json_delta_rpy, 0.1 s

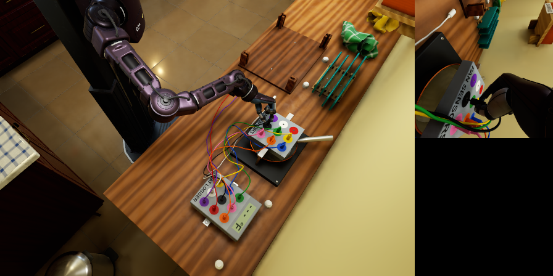R 634 -266 170, 36 -68 -64, 88 48 -2, 2, tips 14 29 104, 13 50 106, 5 37 55, -9 35 49, -18 34 45. Base. Camera 476 -764 942, -7 46 -89, 99 12 -2

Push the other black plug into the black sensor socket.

{"arm": {"position": {"x": 0.2, "y": -0.5, "z": -0.8}, "grip": 0.00}}
